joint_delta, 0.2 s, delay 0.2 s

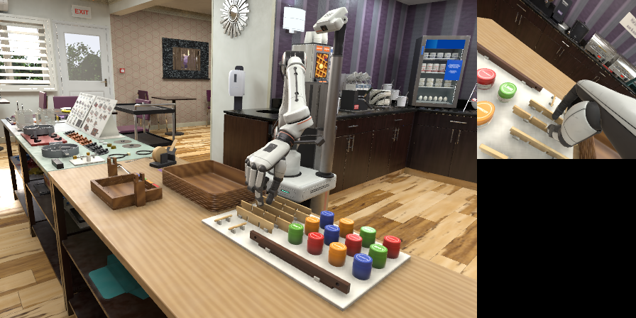R joints -41 10 113 -63 44 72, 566 311 863, 7 -1 -100, 99 -10 7, 4, tips 22 48 177, 23 85 178, 9 62 106, -14 57 94, -30 56 85. Torso joints 374. Base. Camera 1314 938 1248, -68 -69 -25, -72 70 3

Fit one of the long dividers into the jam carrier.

R500502503496496507501t500500500i500501500m500500500r500500500l500500501 B500500500
